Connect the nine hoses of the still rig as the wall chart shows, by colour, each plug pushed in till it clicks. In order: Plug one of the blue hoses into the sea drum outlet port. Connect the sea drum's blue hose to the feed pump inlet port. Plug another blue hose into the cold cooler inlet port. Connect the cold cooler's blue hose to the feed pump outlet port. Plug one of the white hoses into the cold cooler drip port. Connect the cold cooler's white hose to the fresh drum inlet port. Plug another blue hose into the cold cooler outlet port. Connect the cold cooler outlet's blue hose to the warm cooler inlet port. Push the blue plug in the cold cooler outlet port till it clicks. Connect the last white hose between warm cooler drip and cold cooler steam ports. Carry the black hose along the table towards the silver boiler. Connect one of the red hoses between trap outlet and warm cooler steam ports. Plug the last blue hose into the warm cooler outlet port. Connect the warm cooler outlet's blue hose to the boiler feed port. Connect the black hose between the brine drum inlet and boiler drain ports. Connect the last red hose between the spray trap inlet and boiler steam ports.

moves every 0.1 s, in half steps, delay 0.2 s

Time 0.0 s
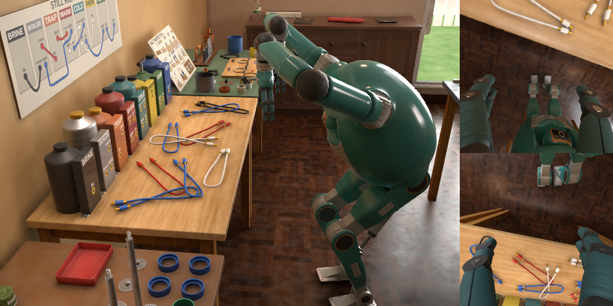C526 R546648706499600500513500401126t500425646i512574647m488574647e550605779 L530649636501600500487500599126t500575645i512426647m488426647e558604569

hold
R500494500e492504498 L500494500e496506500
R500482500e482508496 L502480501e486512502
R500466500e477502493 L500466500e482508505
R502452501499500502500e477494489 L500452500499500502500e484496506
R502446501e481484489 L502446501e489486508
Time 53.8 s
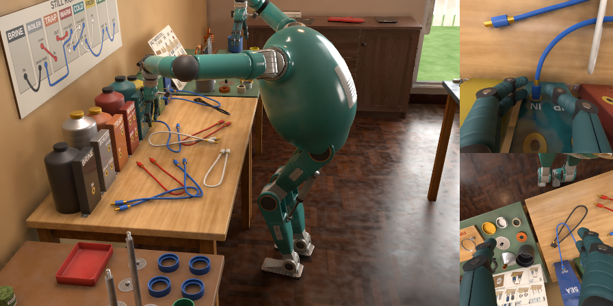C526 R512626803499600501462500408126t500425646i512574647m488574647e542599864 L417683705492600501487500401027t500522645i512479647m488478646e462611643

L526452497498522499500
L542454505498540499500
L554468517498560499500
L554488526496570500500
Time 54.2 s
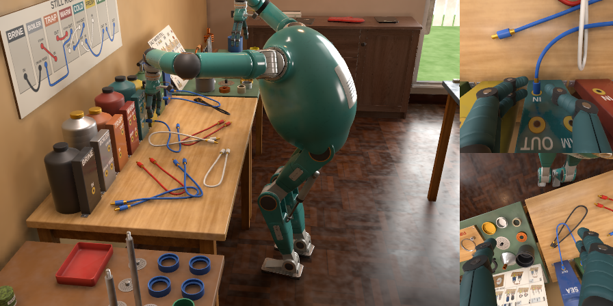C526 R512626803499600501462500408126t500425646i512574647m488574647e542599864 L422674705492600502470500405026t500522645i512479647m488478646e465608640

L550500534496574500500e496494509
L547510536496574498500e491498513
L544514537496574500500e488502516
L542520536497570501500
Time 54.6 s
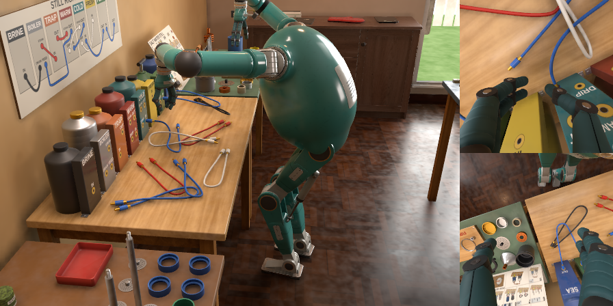C526 R512625803499600501462500407126t500425646i512574647m488574647e542599864 L433672711493600503429497429026t500522645i512479647m488478646e465607640

L539520535499564502500
L532526527497552501500
L519532516497540501500
L508530506500526500500
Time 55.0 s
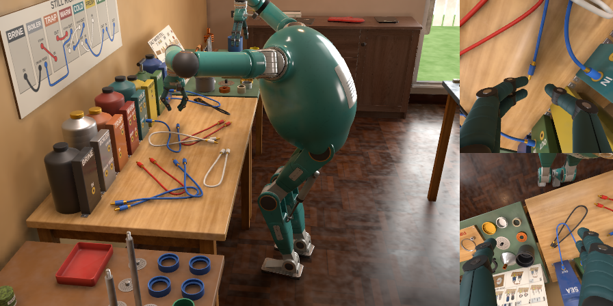C526 R512626803499600501462500408126t500425646i512574647m488574647e542599864 L442678719494600504403495478026t500522645i512479647m488478646e461609644

L502522501500516500500
L500514500500508500500
L500508500
hold
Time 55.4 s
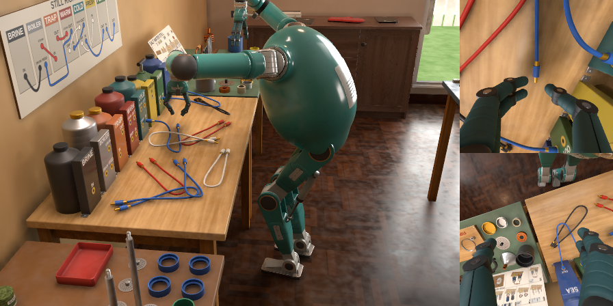C526 R512626803499600501462500408126t500425646i512574647m488574647e542599864 L443683720495600504400495492026t500522645i512479647m488478646e461612645

L500500500500500500500
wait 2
L500506491
L499514484
L500528478
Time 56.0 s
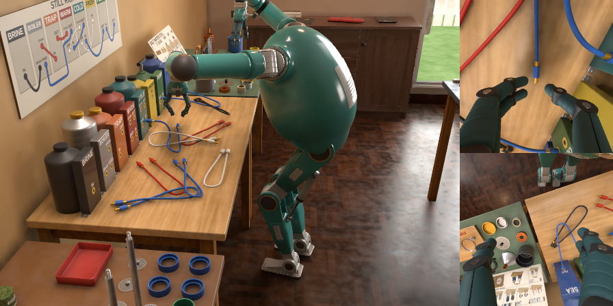C526 R512626803499600500462500408126t500425646i512574647m488574647e542599864 L443684719495600504400495492026t500522645i512479647m488478646e461612644

L500540478500498500500
L499546484
L498544495
L500532500
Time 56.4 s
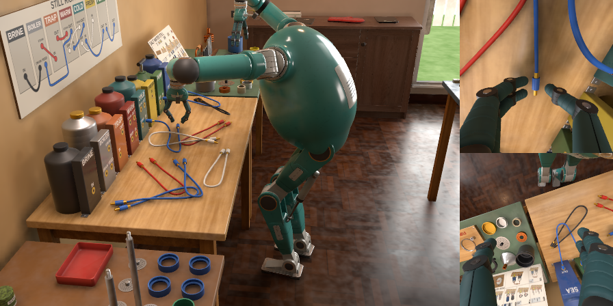C526 R512626803499600501462500408126t500425646i512574647m488574647e542599864 L443692715495600504400495491026t500522645i512479647m488478646e462615642

L500520500
L500510500
L500506500
Li500499500
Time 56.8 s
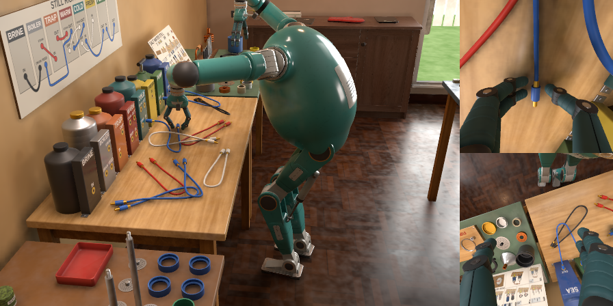C526 R512626803499600501462500408126t500425646i512574647m488574647e542599864 L443697715495600504400495491026t500522645i512479646m488478646e462617642

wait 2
Lt500495500i500503501m500504500
L500504500
Lt500495500m500504500
Lt500495500i500504500m500504500
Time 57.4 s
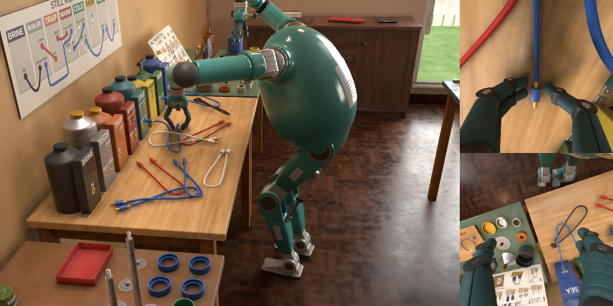C526 R512626803499600501462500408126t500425646i512574647m488574647e542599864 L443697715495600504400495491023t500520645i512480646m488480646e462617642

Lt500495500i500505500m500504500
Lt500495500m500504500
Lt500498500i500504500m500504500
Lt500501500i500504501m500499500
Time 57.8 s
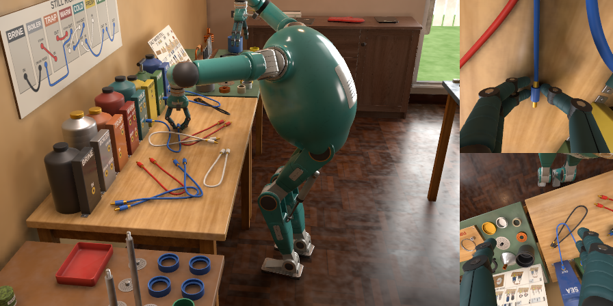C526 R512626803499600501462500408126t500425646i512574647m488574647e542599864 L443697715495600504400495491013t500514646i512484646m488484647e462617642

Lm500499500
Li500504501
Li500505500
Li500505500
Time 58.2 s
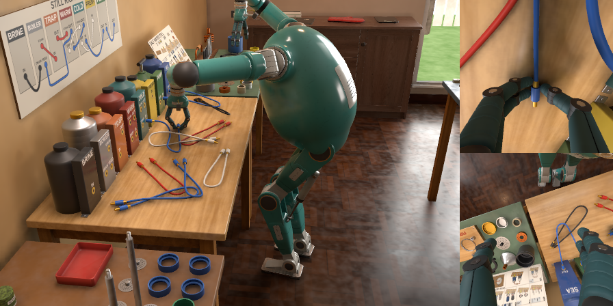C526 R512626803499600501462500408126t500425646i512574647m488574647e542599864 L444697715495600504400495491013t500515646i512487647m488483647e462617642

Li500505500
Lt500492497i500504498m500506498
Lt500485494i500509496m500511496
Lt500480490i500514493m500515494
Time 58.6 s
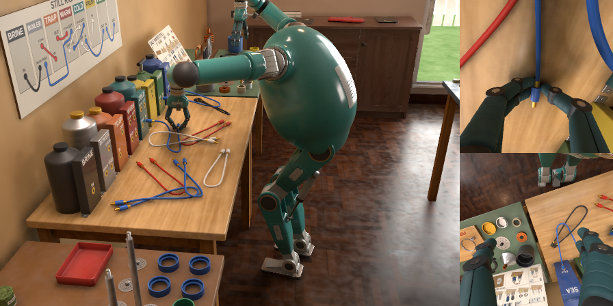C526 R512626803499600501462500408126t500425646i512574647m488574647e542599864 L444697715495600504400495491012t500516646i512490647m488483647e462617642

Lt500481491
hold
hold
Lt500484493i500512495m500513495
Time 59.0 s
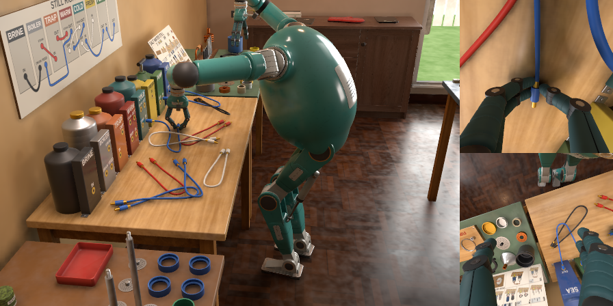C526 R512626803499600501462500408126t500425646i512574647m488574647e542599864 L443697715495600504400495491008t500513645i512490646m488485646e462617642

Lt500492497i500505498m500507498
Lt500502500i500497500m500501500
Lt500505501i500494501m500498501
Li500493501
Lt500504500i500493501
L502502501t500502500i500493501m500498500
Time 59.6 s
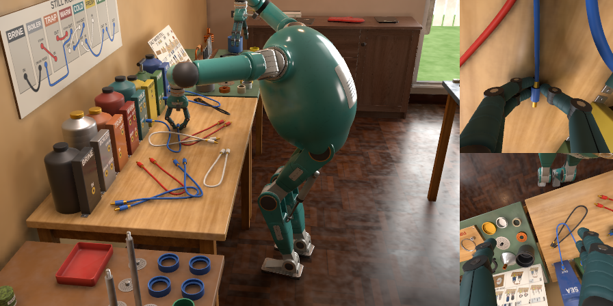C526 R512626803499600501462500408126t500425646i512574647m488574647e542599864 L443697715495600504400495491011t500515645i512488646m488485646e462617642

L501502507t500501500i500493501
L500502509t500499500
Li500494502
hold
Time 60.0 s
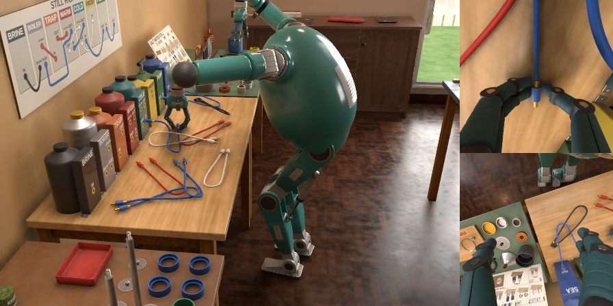C526 R512626803499600501462500408126t500425646i512574647m488574647e542599864 L443697716495600504400495492018t500519645i512484646m488484646e461618643

hold
Lt500495500i500502501m500504500
Li500503501
Lt500495500i500503501m500505500
Lt500501500i500504501m500500499
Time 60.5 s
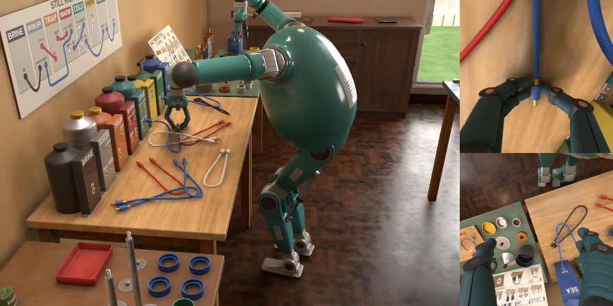C526 R512626803499600501462500408126t500425646i512574647m488574647e542599864 L443697716495600504400495492015t500516645i512484646m488484647e461618643

Lt500501500i500504501m500500499
Li500505500
Li500505500
Li500506500m500499501
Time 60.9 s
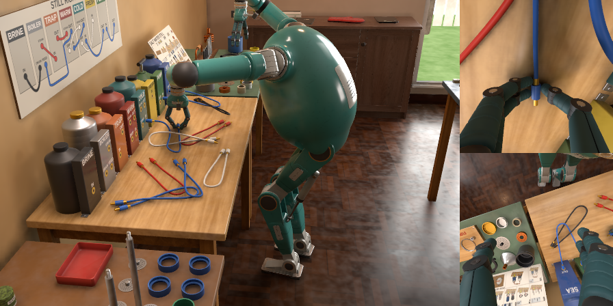C526 R512626803499600501462500408126t500425646i512574647m488574647e542599864 L443697716495600504400495491013t500516646i512487647m488485646e461618643

Lt500495498i500503499m500502500
Lt500487495i500507497m500507498
Lt500480491i500512494m500513495
Lt500480490i500515493m500514494
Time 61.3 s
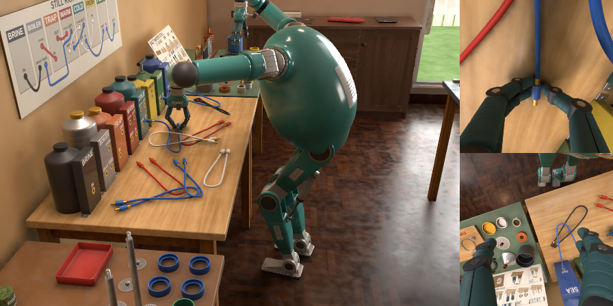C526 R512626803499600501462500408126t500425646i512574647m488574647e542599864 L443697716495600504400495491011t500515646i512489647m488485647e461618643

Lt500482491
hold
hold
L500488500t500477488i500519491m500518492
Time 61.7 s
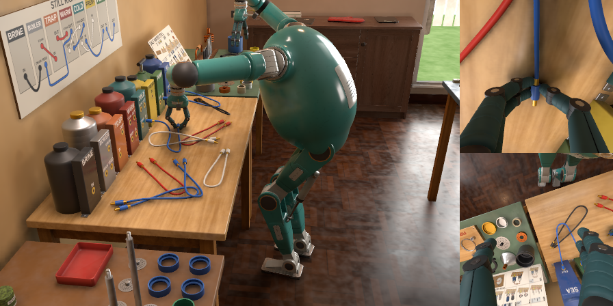C526 R512626803499600501462500408126t500425646i512574647m488574647e542599864 L443697716495600504400495491008t500512645i512489646m488486646e461618643

L500466500t500476487i500520491m500519492e504478497
L500432500502492501500e509462491
L500404500502482501500e511456492
L502386501501472498500e510454494
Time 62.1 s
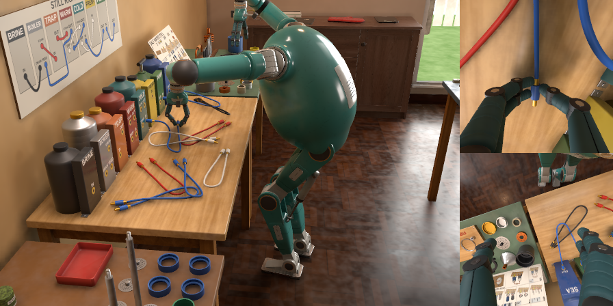C526 R512626803499600501462500408126t500425646i512574647m488574647e542599864 L443689716494600505401495489007t500512645i512489646m488486646e462613642

L501376507501464498500e508454502
L506378523501458498500e497460519
L511392546500452496500e483466545
L518428578500450496500e468474575
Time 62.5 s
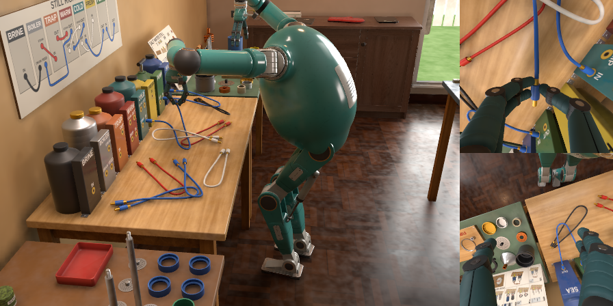C526 R512626803499600501462500408126t500425646i512574647m488574647e542599864 L444663718493600504407495464007t500512645i512490646m488486646e463603643

L521458606501448498500e461478603
L514470616501448498500
L502468614501448498500
L487482596503452499500
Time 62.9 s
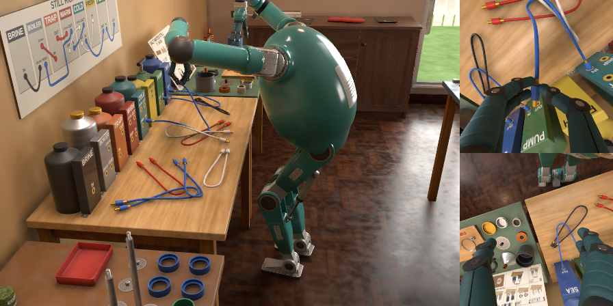C526 R512626803499600501462500408126t500425646i512574647m488574647e542599864 L447651739495600502428497431007t500512645i512490646m488486646e456598663

L474506572502458501500
L466552548502458501500t500486493i500513494m500512495
L463594526503456499500e489540526
L471592510503466499500t500507506i500499503m500497504
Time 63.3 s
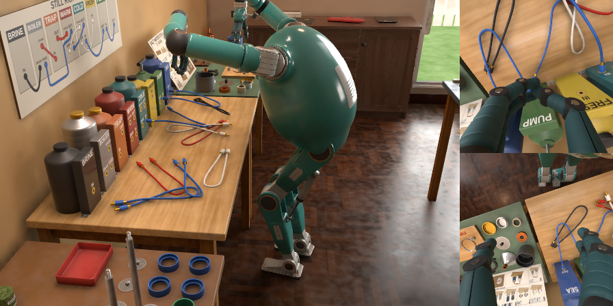C526 R512626803499600501462500408126t500425646i512574647m488574647e542599864 L442653756494600501456498410000t500500639i512498643m488496643e453600681

L488546503t500506506i500498503
Lt500504504m500499503
Lt500502501m500499500
Lt500499499i500503499m500502499
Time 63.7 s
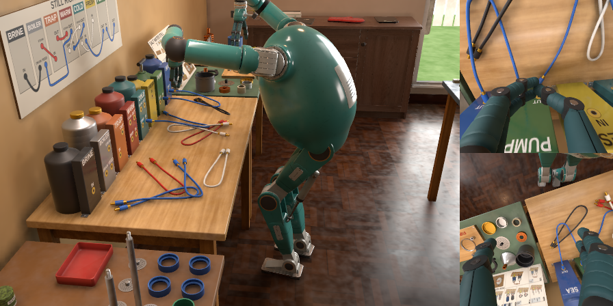C526 R512626803499600501462500407126t500425646i512574647m488574647e542599864 L439665757495600501470499405000t500505645i512496647m488493646e451605683

Lt500498499m500502499
Lt500499500i500502499
Lt500505501i500495500m500496501
Lt500514501i500487500m500488501
Lt500517501i500483500m500485501
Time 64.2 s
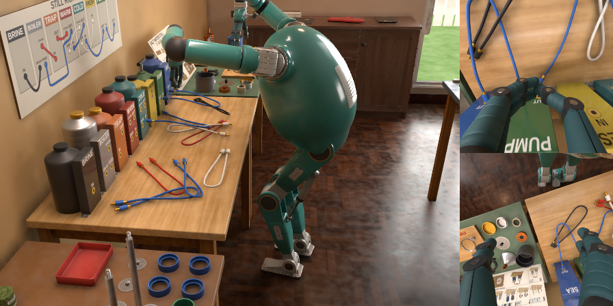C526 R512626803499600501462500408126t500425646i512574647m488574647e542599864 L439665757495600501470499405000t500505645i512496646m488494646e452605683

Lm500488500
hold
hold
hold
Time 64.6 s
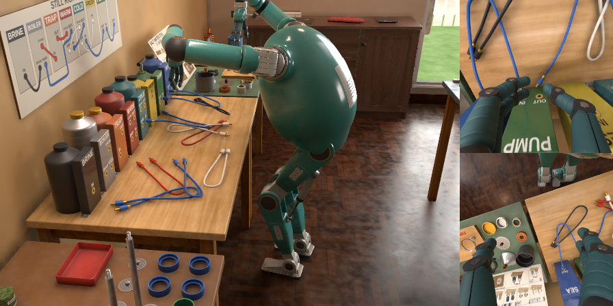C526 R512626803499600501462500408126t500425646i512574647m488574647e542599864 L439665757495600501470499405024t500521646i512480646m488480647e452605683

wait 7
L495514496500504500500t500498500m500501500
L489530490498512499500t500494498i500503499m500504499
L482550482497528496500t500498500i500502500m500502500
L479562479495544496500t500495498i500504499m500504499
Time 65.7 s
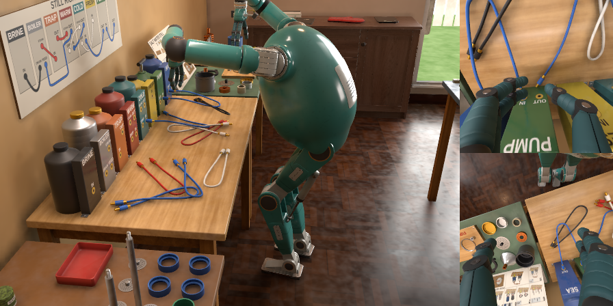C526 R512626803499600501462500408126t500425646i512574647m488574647e542599864 L438667757495600501467499406025t500521646i512479646m488479647e451607682

L480560477495548497500t500502501i500501501m500500501
L483550480496542498500
L486538487496528498500
L491526491498516499500
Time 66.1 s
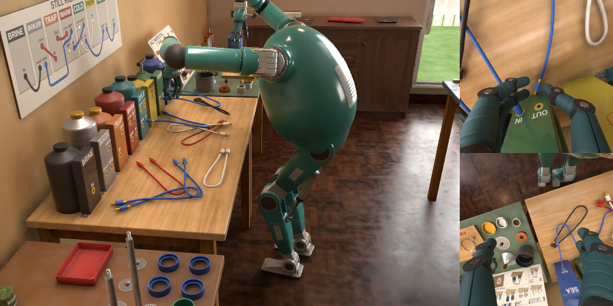C526 R512626803499600501462500408126t500425646i512574647m488574647e542599864 L434679752498600499440498420019t500518645i512482646m488482646e450614680

L495514496
L499506497500502500500
hold
L500500500
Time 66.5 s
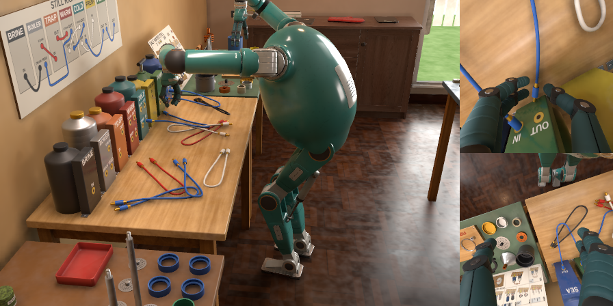C526 R512626803499600501462500408126t500425646i512574647m488574647e542599864 L432684751498600498431497427022t500520646i512481647m488481647e450616679

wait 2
L496512498
L495524496e499504502
L497540496499502502500
L498548499
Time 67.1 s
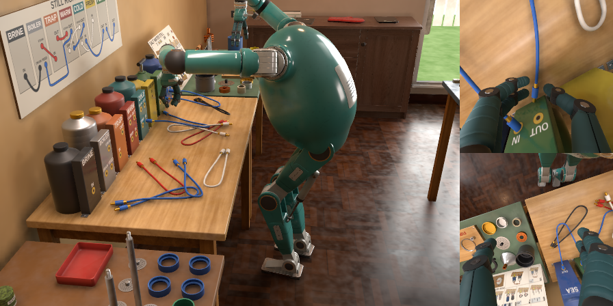C526 R512626803499600501462500408126t500425646i512574647m488574647e542599864 L432686750498600498431497427022t500520646i512481647m488481647e450617679

L500542500
L500528500
L499514502
L500508500
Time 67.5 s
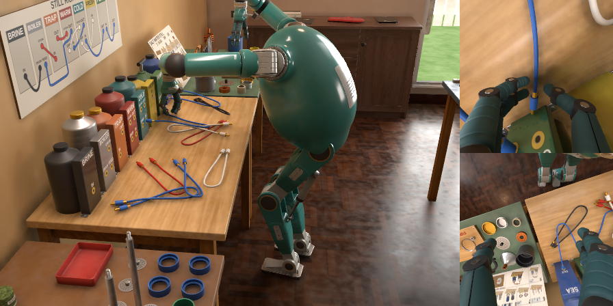C526 R512626803499600501462500408126t500425646i512574647m488574647e542599864 L432695750498600498431497428022t500520646i512481647m488481647e450621680

hold
hold
hold
L500500500
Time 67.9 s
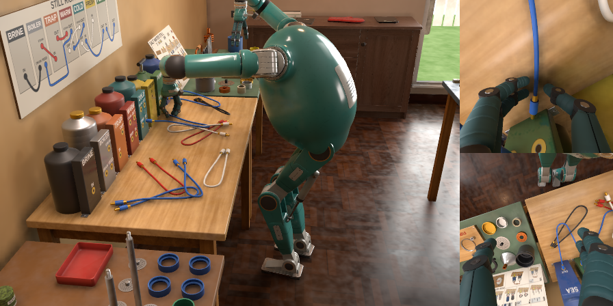C526 R512626803499600501462500408126t500425646i512574647m488574647e542599864 L432697750497600498431497428021t500520646i512482647m488481647e450622680

L500502500
L500506500
L500500500
Li500499500
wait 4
L500502500t500497500i500503500m500504500
L500504500t500495500i500505500m500506500
Lt500494500i500505500
Lt500494500i500505500m500506500
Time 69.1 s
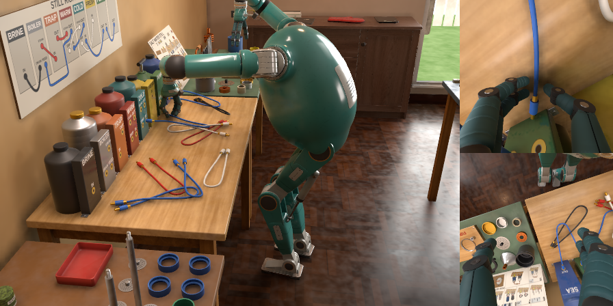C526 R512626803499600501462500408126t500425646i512574647m488574647e542599864 L432697750497600498431497428018t500518646i512483647m488483647e450622680

Lt500495500i500505500m500506500
Lt500495500i500505500m500506500
Lt500495500i500505500m500506500
Lt500494500i500505500m500506500
